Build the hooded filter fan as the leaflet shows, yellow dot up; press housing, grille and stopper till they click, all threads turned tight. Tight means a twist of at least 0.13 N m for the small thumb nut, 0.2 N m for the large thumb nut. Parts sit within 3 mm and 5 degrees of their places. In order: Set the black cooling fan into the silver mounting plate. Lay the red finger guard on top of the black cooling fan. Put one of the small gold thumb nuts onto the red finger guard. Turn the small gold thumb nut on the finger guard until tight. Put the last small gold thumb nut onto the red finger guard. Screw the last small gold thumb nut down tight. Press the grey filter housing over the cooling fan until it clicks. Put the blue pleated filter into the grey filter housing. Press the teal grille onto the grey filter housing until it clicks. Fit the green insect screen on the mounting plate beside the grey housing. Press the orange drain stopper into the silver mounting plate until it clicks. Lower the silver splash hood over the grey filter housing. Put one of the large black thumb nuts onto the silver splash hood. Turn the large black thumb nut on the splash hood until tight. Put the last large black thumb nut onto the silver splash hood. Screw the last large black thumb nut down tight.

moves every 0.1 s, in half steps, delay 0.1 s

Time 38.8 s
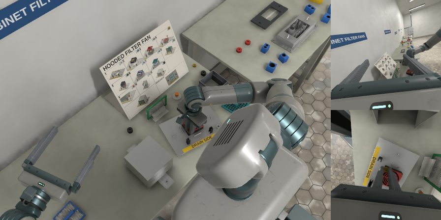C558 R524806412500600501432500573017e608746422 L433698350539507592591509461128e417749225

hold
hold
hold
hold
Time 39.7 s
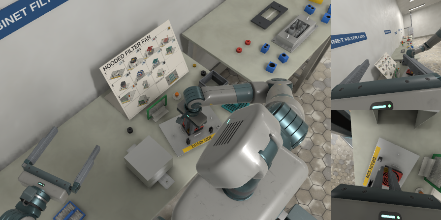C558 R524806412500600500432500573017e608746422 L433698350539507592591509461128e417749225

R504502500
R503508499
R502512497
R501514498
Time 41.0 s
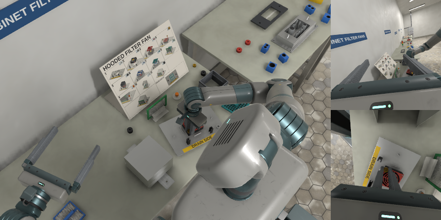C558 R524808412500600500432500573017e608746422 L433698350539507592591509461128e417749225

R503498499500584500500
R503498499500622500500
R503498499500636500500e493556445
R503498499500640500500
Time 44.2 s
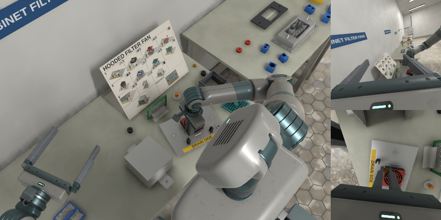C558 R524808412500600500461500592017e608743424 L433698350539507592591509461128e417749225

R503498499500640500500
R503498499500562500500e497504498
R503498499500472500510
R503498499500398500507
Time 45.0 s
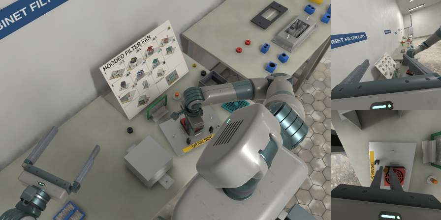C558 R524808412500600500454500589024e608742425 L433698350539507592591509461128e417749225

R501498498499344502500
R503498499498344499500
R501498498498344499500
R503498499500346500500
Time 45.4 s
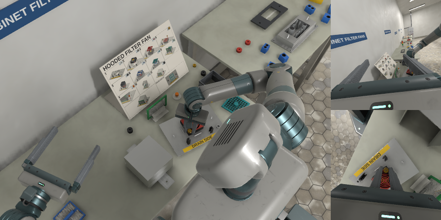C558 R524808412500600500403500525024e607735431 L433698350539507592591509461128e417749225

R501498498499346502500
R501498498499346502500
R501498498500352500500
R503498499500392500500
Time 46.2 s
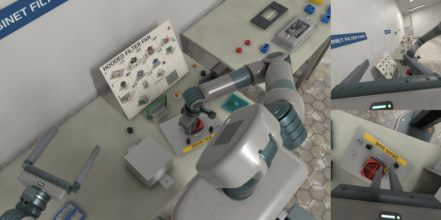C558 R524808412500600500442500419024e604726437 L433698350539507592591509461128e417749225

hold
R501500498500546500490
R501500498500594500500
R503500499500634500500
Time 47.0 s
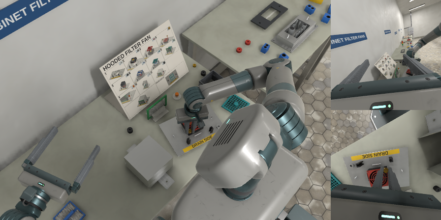C558 R524808412500600500400500492016e606731434 L433698350539507592591509461128e417749225

R503500499501656498500
R503500499500656500500
R503500499500656500500
R503500499500656500500
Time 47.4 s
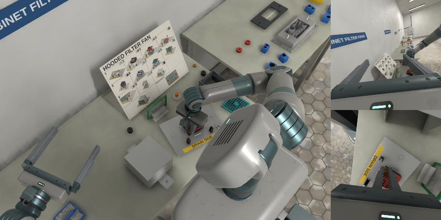C558 R524808412500600500427500569016e607737429 L433698350539507592591509461128e417749225

R503500499500656500500e503552455
R503500499500654500500
R503500499500640500500
R503498499500562500500
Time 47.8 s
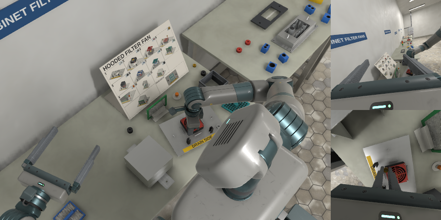C558 R524808412500600500502500600016e608744423 L433698350539507592591509461128e417749225

R503498499500472500510
R503498499500398500508
R503498499500362500500
R501498498500350500500
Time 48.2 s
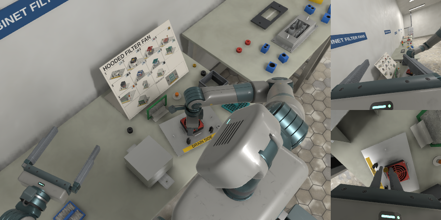C558 R524808412500600500493500600024e609745422 L433698350539507592591509461128e417749225

R501498498500346500500
R501498498500346500500
R501498498500346500500
R501500498498344499500
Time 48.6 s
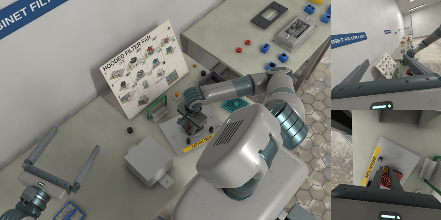C558 R524808412500600500422500563024e607737429 L433698350539507592591509461128e417749225

R501498498498344499500
R503498499498344499500
R501498498499346502500
R503498499499346502500
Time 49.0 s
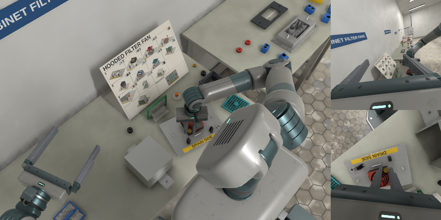C558 R524808412501600500401501484024e605731434 L433698350539507592591509461128e417749225

R503498499499360502500
R501498498500438500500
R501498498500528500489
R501500498500602500500
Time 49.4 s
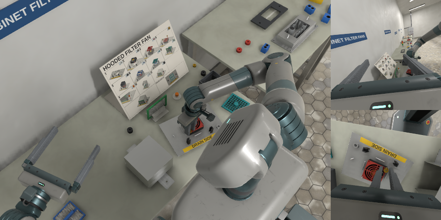C558 R524808412500600500430500429024e605726437 L433698350539507592591509461128e417749225

R503500499501638498500
R503500499501650498500
R503500499500654500500
R503498499500656500500
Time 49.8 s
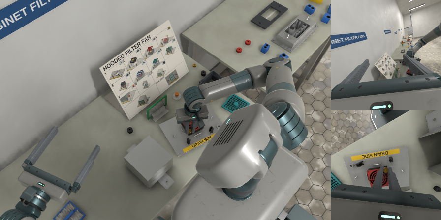C558 R524808412500600500400500492017e605730434 L433698350539507592591509461128e417749225

R503498499500656500500e509546466
R503498499500656500500
R501500498500654500500
R501500498500654500500
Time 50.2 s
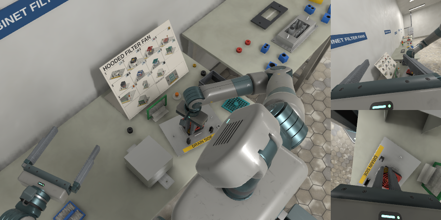C558 R524808412500600499421501561016e607737429 L433698350539507592591509461128e417749225

R501500498501656498500
R501500498501656498500
R501500498501640498500
R501500498500562500500
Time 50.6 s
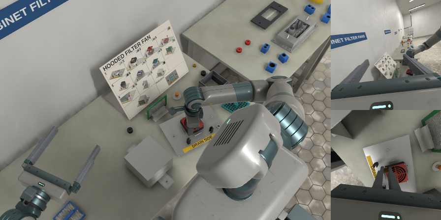C558 R524808412501600500503500600016e608744423 L433698350539507592591509461128e417749225

R501500498500472500510
R501500498500398500508
R503498499499362502500
R503498499499350502500
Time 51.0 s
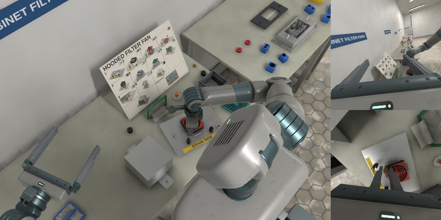C558 R524808412501600500493500600024e608745423 L433698350539507592591509461128e417749225

R503498499499346502500
R501498498499346502500
R501498498500346500500
R501498498500346500500
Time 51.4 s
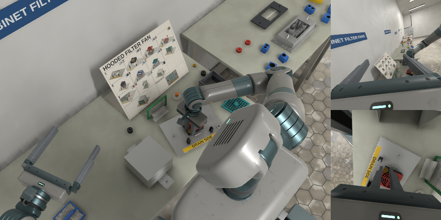C558 R524808412500600500422500562024e607737429 L433698350539507592591509461128e417749225

R501498498500344500500
R503498499500344500500
R501498498497344501500
R503498499498346499500
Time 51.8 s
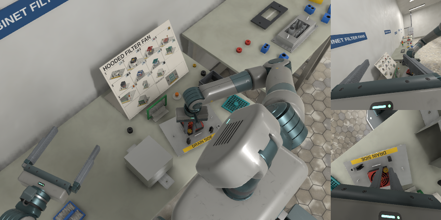C558 R524808412500600500401500484024e606731434 L433698350539507592591509461128e417749225

R503498499500352500500
R503498499500392500500
R501498498500436500500
hold
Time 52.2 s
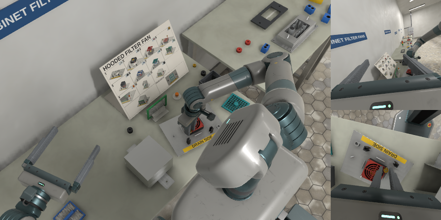C558 R524808412500600500437500422024e604726437 L433698350539507592591509461128e417749225

hold
hold
hold
R501498498500546500489
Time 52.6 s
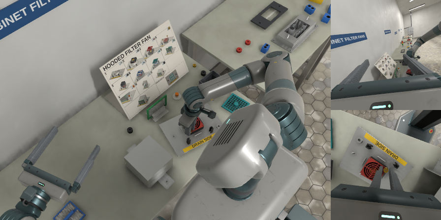C558 R524808412501600500443500418024e604725438 L433698350539507592591509461128e417749225

R501498498500594500500
R501500498500632500500
R503500499500648500500
R501500498500654500500
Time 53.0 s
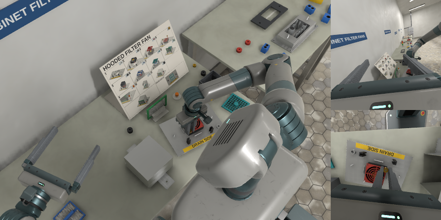C558 R524808412500600500412500453017e604728436 L433698350539507592591509461128e417749225

R501500498500656500500
R501498498500656500500
R501498498500654500500e509544466
R501498498501654498500
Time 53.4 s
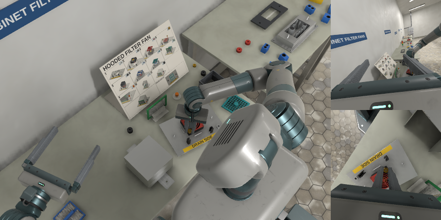C558 R524808412500600499406500533017e606733432 L433698350539507592591509461128e417749225

R501498498501656498500
R501498498501656498500
R501498498500656500500
R501498498500656500500
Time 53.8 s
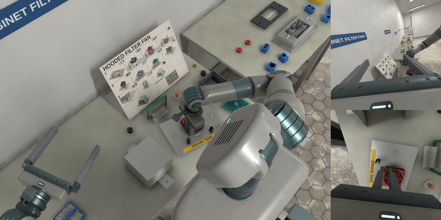C558 R524808412501600499462501592017e608740427 L433698350539507592591509461128e418749225

R501498498502640501500
R501498498502562501500
R501498498502472501510
R501498498500398500507
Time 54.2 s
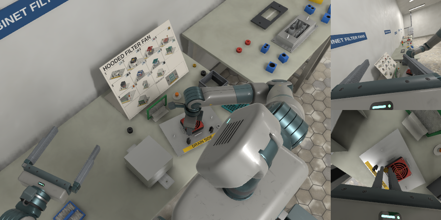C558 R524808412500600500522500597022e608747421 L433698350539507592591509461128e418749225

R503500499500362500500
R503500499500350500500
R503498499500346500500
R501498498499346502500
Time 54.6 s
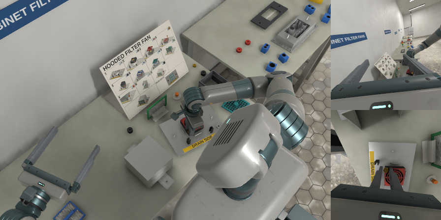C558 R524808412500600500454500589024e608740426 L433699350539507592591509461128e418749225

R503498499498344499500
R501498498498344499500
R503498499500344500500
R503498499499346502500
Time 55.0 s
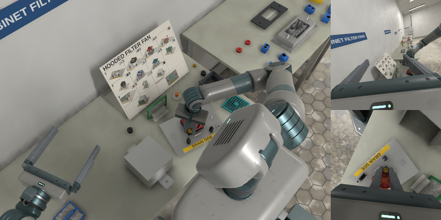C558 R524808412500600500406500535024e606734432 L433698350539507592591509461128e418749225

R502498497499346502500
R502498497500346500500
R501498498500360500500
R501498498500438500500
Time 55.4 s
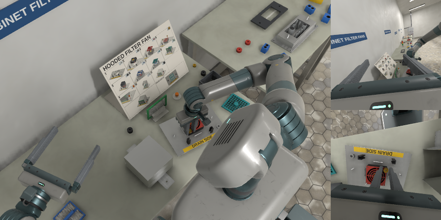C558 R524808412500600500411500454024e605728436 L433698350539507592591509461128e418749225

R502498501500528500490
R501500498500602500500
R501498498500638500500
R501498498500650500500
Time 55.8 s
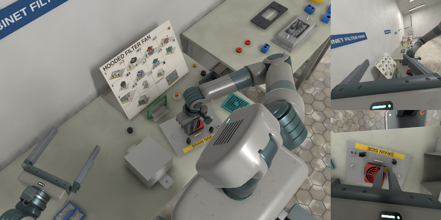C558 R524808412500600500412500453017e605727436 L433698350539507592591509461128e418749225

R501498498500654500496
R503498499500654500500
R503498499500656500500e508544467
R503498499500656500500
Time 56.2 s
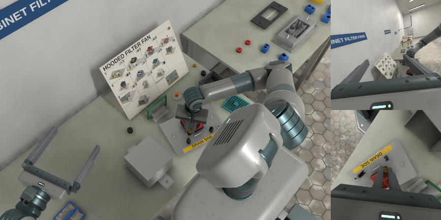C558 R524808412500600500403500523017e606733432 L433698350539507592591509461128e418749225

R503498499500656500500
R503498499500656500500
R503498499500654500500
R501498498500654500500
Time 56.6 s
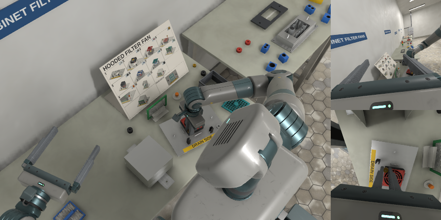C558 R524808412500600500452500588017e608740427 L433698350539507592591509461128e418749225

R503498499500640500500
R501498498500562500500
R501498498500472500510
R501498498500398500507
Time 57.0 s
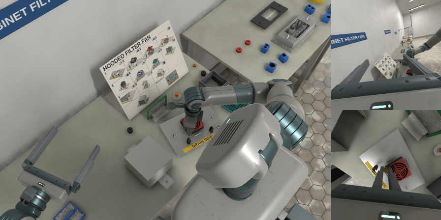C558 R524808412500600500523500597017e609746421 L433698350539507592591509461128e417749225

R503498499500362500500
R503498499500350500500
R503498499500346500500
R501498498500346500500
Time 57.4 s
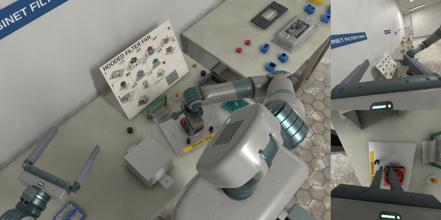C558 R524808412500600500454500589024e608740427 L433698350539507592591509461128e418749225

R501498498498346499500
R501498498498346499500
R501498498498344499500
R503498499499344502500
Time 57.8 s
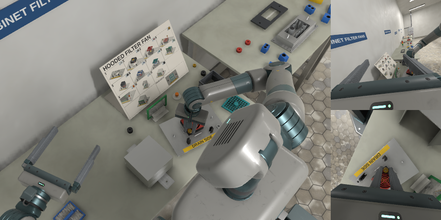C558 R524808412501600500403501526024e606733432 L433698350539507592591509461128e418749225

R501498498499344502500
R503498499499346502500
R503498499500354500500
R501500498500392500500
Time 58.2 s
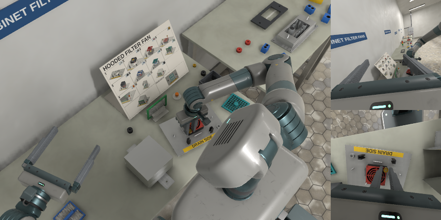C558 R524808412500600500416500445024e605728436 L433698350539507592591509461128e418749225

R501500498500436500500
hold
hold
hold
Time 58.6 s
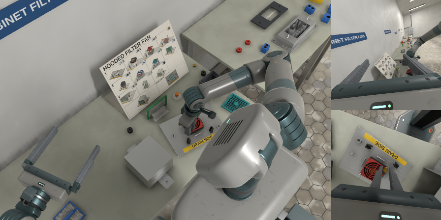C558 R524808412500600500442500419024e604725438 L433698350539507592591509461128e418749225

hold
R501498498500546500490
R501498498500594500500
R501498498500632500500
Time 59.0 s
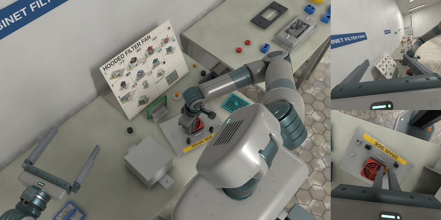C558 R524808412500600500435500424016e604725438 L433698350539507592591509461128e418749225

R501498498500648500500
R501498498500652500497
R501498498500656500500
R501498498500656500500
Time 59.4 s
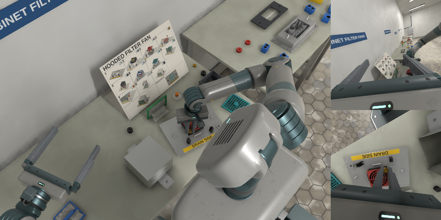C558 R524808412500600500402500482016e605730435 L433698350539507592591509461128e418749225

R501498498500656500500
R501498498500656500500e506546466
R501498498500656500500
R501498498500656500500
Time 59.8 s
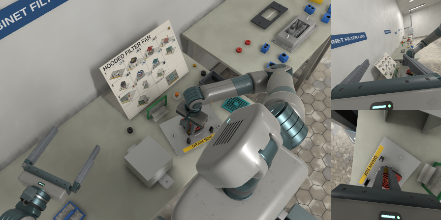C558 R524808412500600500428500569016e607735430 L433698350539507592591509461128e417749225

R501498498500654500500
R501498498500654500500
R501498498500640500500
R501498498500562500500
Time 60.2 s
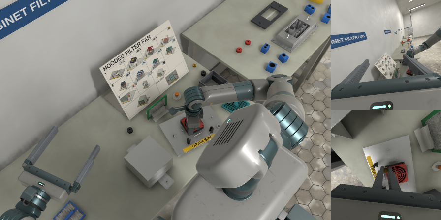C558 R524808412500600500502500600016e608743424 L433698350539507592591509461128e417749225

R501498498500472500508
R501498498500398500500
R503498499500362500500
R503498499500350500500
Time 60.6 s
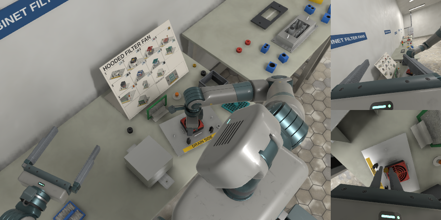C558 R524808412500600500493500600024e608744424 L433698350539507592591509461128e417749225

R503498499500346500500
R501498498500346500500
R501498498500346500500
R501498498498346499500
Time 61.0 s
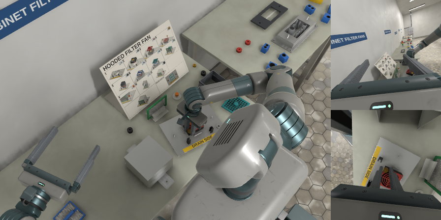C558 R524808412500600500422500562024e607736430 L433698350539507592591509461128e417749225

R503498499498344499500
R503498499498344499500
R503498499499344502500
R501498498499346502500
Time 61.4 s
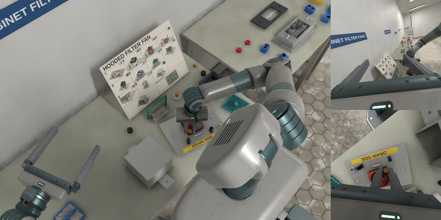C558 R524808412501600500401501484024e605730434 L433698350539507592591509461128e417749225

R501498498499360502500
R501498498500438500500
R501498498500528500489
R501498498500602500500
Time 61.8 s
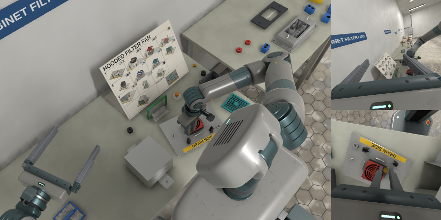C558 R524808412500600500429500430023e604726437 L433698350539507592591509461128e417749225

R501498498500638500500
R501498498500650500500
R501498498500654500500
R501498498500656500500
